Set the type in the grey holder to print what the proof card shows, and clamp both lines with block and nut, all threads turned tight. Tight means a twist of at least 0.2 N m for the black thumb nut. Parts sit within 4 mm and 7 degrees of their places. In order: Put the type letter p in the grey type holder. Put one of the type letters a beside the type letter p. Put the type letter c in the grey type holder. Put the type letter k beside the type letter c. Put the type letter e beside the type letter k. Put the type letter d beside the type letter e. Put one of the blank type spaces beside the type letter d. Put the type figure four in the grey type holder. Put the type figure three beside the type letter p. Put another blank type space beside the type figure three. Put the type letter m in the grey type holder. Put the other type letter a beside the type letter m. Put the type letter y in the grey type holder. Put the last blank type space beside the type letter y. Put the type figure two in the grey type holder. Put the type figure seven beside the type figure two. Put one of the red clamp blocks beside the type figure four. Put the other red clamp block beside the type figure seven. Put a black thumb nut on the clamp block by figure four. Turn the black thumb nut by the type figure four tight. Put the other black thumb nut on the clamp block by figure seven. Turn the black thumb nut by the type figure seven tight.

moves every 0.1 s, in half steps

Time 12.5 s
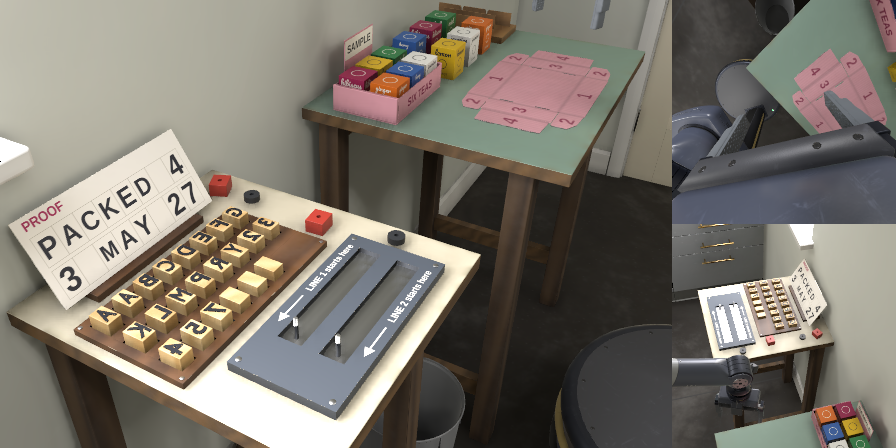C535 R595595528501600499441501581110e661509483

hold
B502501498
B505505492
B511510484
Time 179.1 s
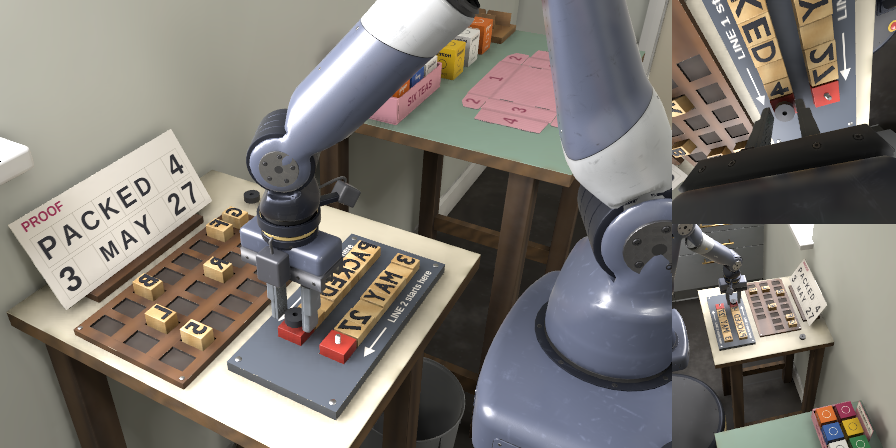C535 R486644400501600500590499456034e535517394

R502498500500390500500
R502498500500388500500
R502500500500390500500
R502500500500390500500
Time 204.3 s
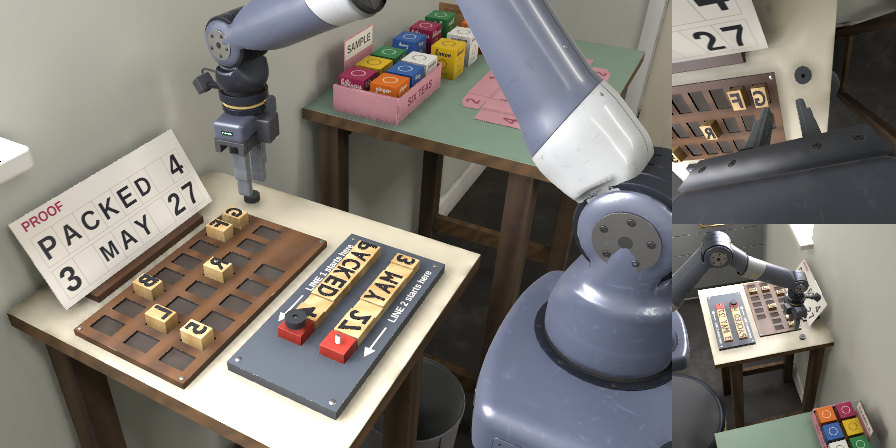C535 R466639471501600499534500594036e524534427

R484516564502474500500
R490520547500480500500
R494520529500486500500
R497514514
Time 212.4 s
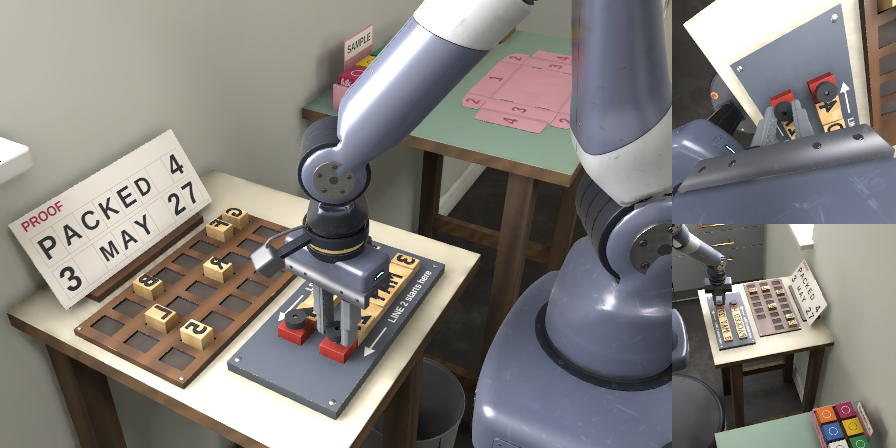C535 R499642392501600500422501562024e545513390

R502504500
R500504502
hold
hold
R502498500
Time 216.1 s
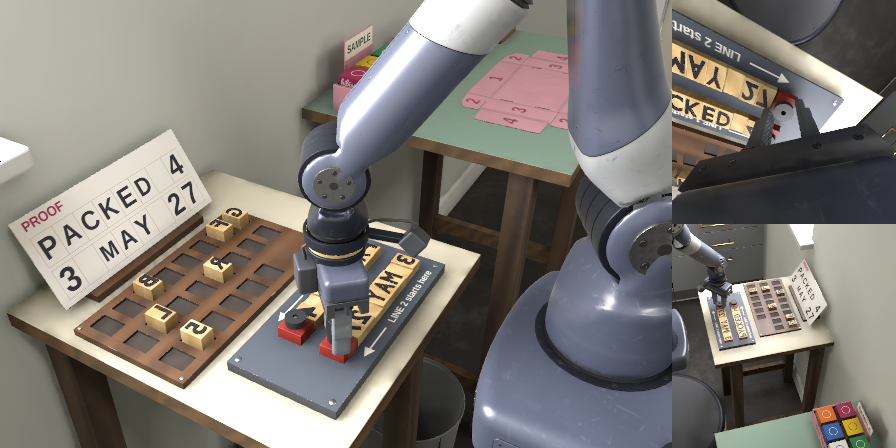C535 R499644392501600500524500403034e543513390

R502498500500410500500
R502498502500394500500
R502500502500390500500
R502500500500390500500
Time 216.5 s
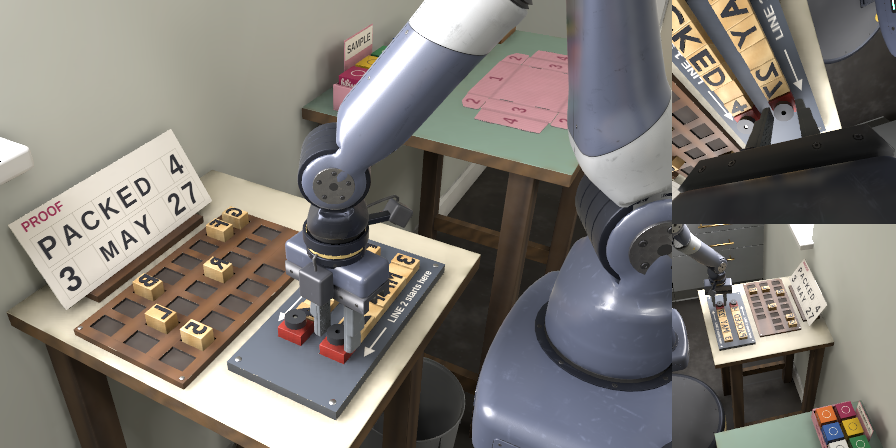C535 R499644392501600500578499437034e543513390

R502500500500390500500
R500498500500390500500
R500498500500390500500
R502500502500390500500
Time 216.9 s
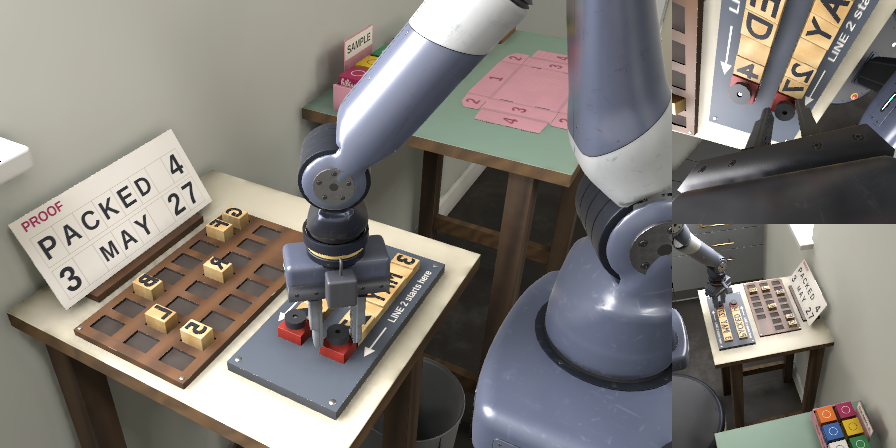C535 R499644392501600500597499526034e543513390

R502500502500390500500
R502500500500390500500
R502500500500390500500
R502500500500390500500
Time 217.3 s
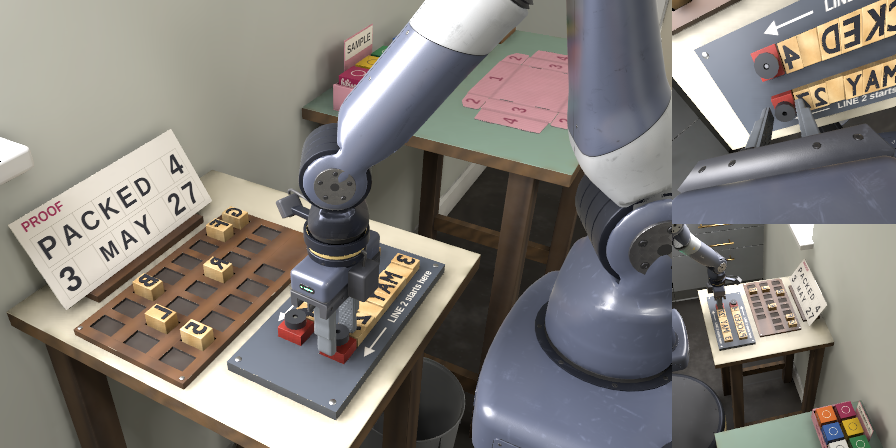C535 R499644392501600500546500589034e543513390

R500498500500390500500
R500498500500390500500
R502500502500390500500
R502500502500390500500
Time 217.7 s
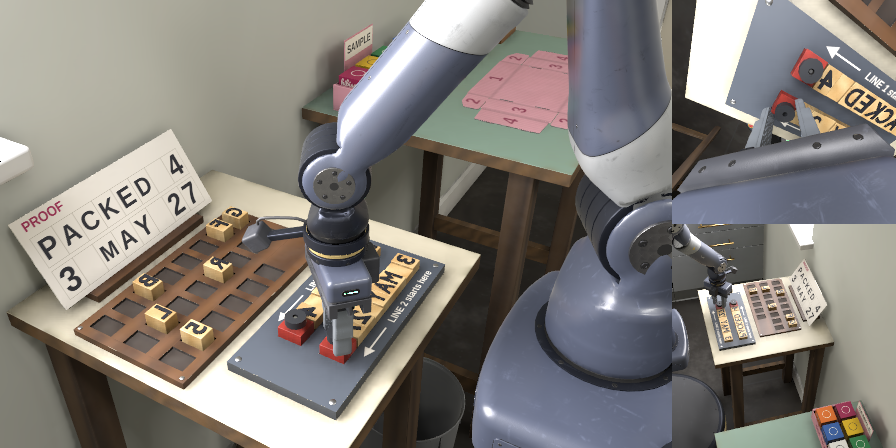C535 R499644392501600500464500593034e543513391

R502500500502392500500
R502500500502390500500
R500498500500390500500
R500498500500390500500
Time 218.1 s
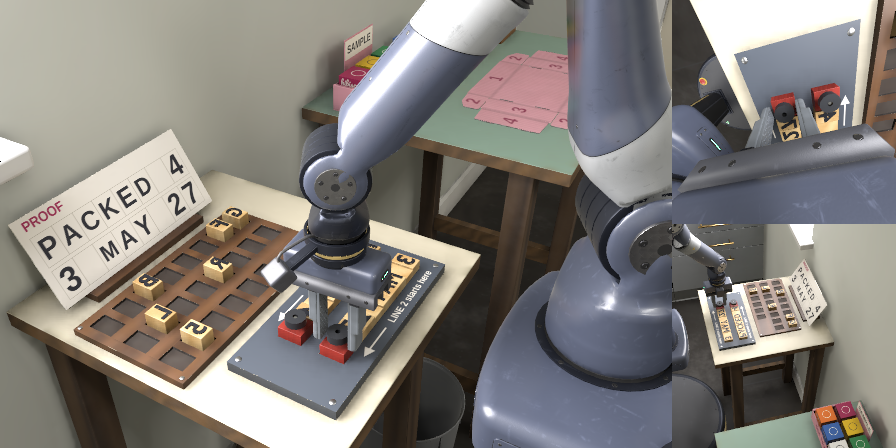C535 R499644392500600500407500536034e543513390

R502500500500390500500
R502500502500390500500
R502500502500390500500
R502498500500392500500
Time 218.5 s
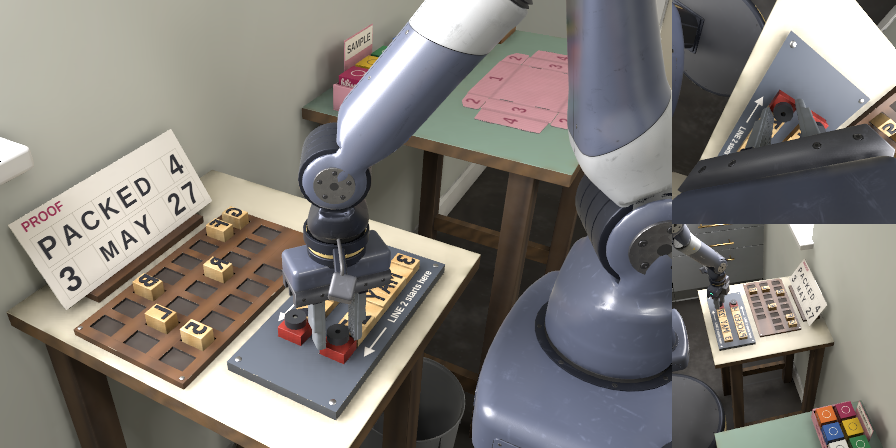C535 R499644392501600500411500455034e543513391

R502498500500398500481
R500500500500442500500
R500500500500496500500
R500500500500552500500
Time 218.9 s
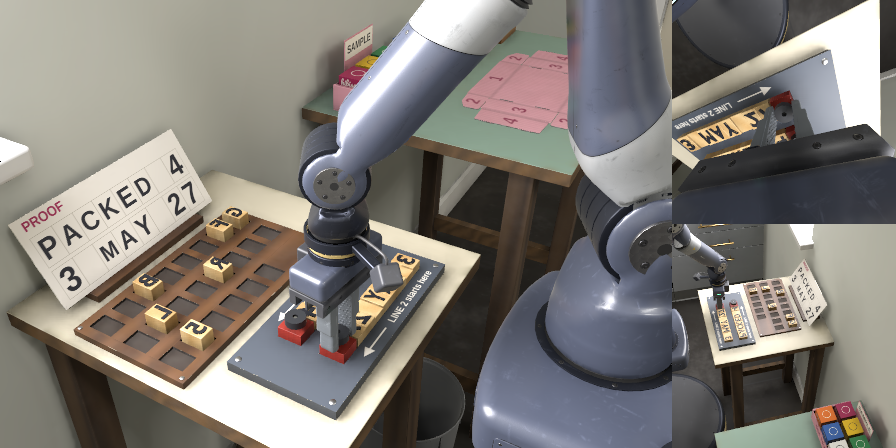C535 R499644392501600500438501422025e543513390

R498498500500592502500
R498498500500610502500
R500498500500612500500
R500498500500612500500
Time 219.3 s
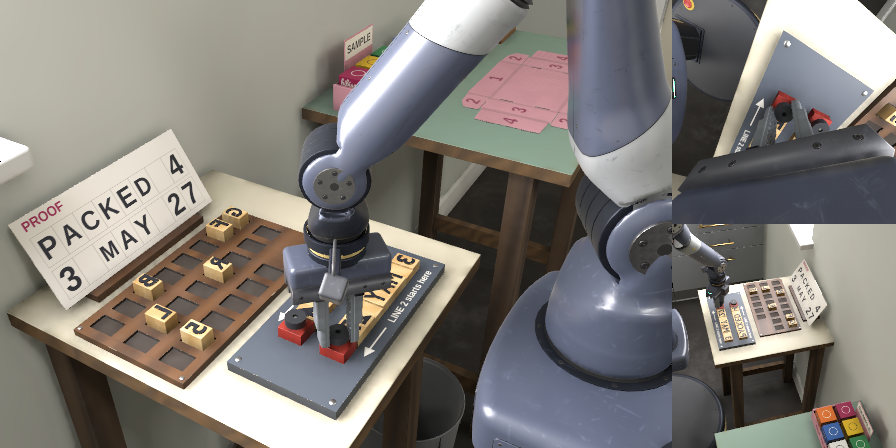C535 R499644392501600500401501485024e543513390

R500498500500612500500
R500498500500612500500
R500498500500610500500
R500498500500610500500
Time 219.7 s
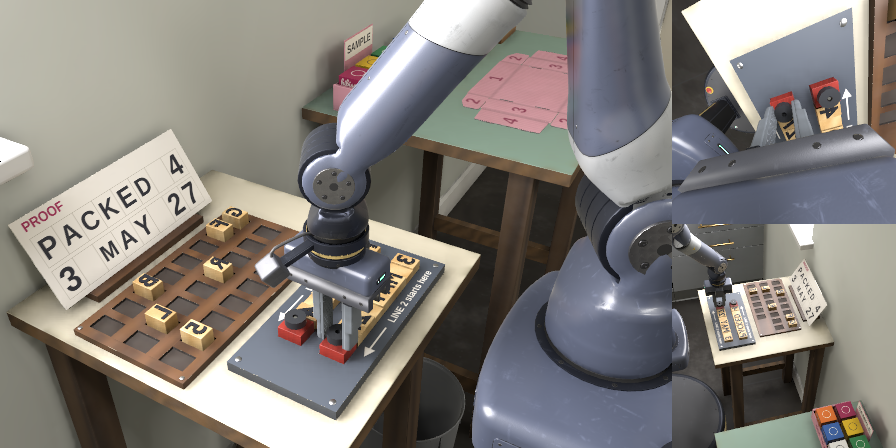C535 R499644392501600500423501564024e543513390

R500498500500610500500
R500498500500612500500
R502498500500612500500
R502498500500610500500
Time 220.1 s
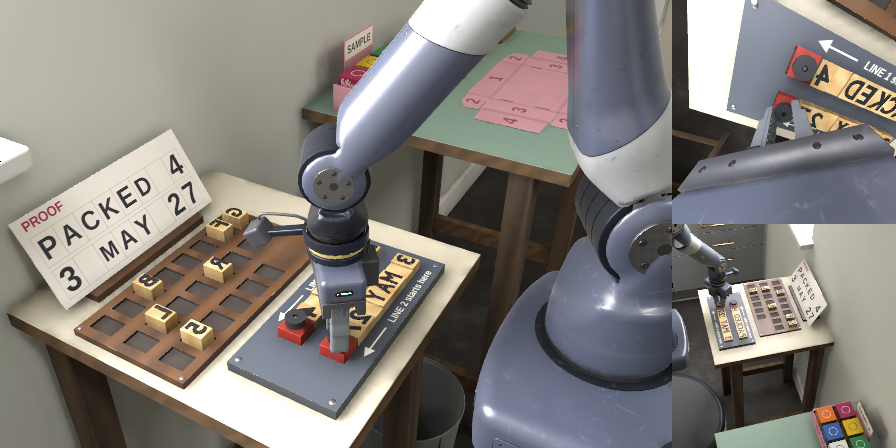C535 R499644392501600500496500600024e543513391

R502498498500610500500
R500498498500610500500
R500498498500610500500
R500498498500610500500
